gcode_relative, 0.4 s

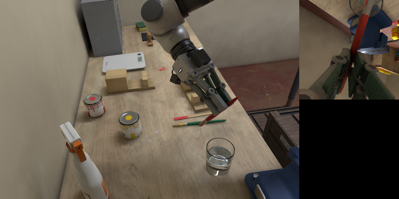R 332 -541 239, 75 39 -53, -47 88 -3, 10. Camera 746 -721 608, -78 3 -62, 10 99 -9

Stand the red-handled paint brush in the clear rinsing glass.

G91 G1 X25.5 Y-7.7 Z3.1 A10.7 B-5.0 C-11.8 S0.0
